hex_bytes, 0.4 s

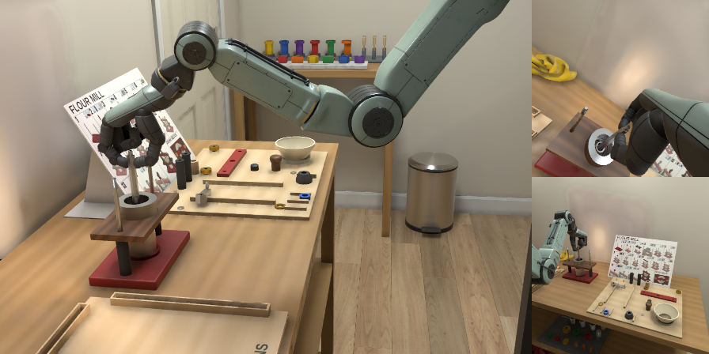R -262 387 1074, -6 100 0, -97 -6 22, 0, tips 22 42 128, 24 68 131, 8 54 75, -13 51 67. Base. Camera 582, -1 36 93, 100 3 0

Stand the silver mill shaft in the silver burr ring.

800800806800800800F9D8087D28097F8841817800800800800800800800800800
